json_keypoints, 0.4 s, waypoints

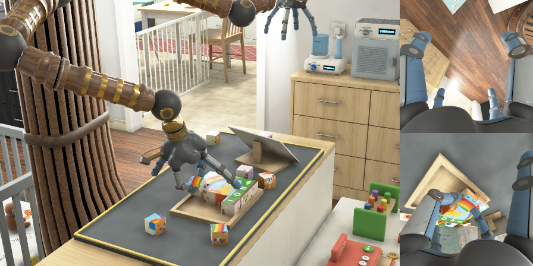R 588 -362 83, 10 36 -93, 7 93 37, 36, tips 0 -28 179, 138 0 165, 0 28 179, -132 0 168. L 575 755 290, 0 0 -100, 0 -100 0, 195, tips 0 110 179, 110 0 179, 0 -110 179, -110 0 179. Base. Camera 1180 -1656 801, -38 85 -37, 92 39 -4
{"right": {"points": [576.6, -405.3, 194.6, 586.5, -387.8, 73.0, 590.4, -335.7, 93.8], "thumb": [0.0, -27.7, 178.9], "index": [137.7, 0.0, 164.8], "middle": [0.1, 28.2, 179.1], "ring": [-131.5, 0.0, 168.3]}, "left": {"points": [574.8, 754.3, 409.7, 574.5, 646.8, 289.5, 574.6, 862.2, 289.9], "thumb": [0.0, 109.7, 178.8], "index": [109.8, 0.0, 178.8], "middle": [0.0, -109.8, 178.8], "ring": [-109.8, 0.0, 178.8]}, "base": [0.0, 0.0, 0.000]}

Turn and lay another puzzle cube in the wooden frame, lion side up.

{"right": {"points": [578.5, -404.1, 182.7, 589.1, -380.0, 63.8, 592.0, -341.7, 79.1], "thumb": [0.0, -24.2, 177.5], "index": [137.9, 0.0, 164.9], "middle": [0.1, 23.8, 177.6], "ring": [-131.6, 0.0, 168.3]}, "left": {"points": [574.9, 754.7, 409.5, 574.5, 647.0, 289.4, 574.6, 862.4, 289.6]}, "base": [0.0, 0.1, 0.000]}
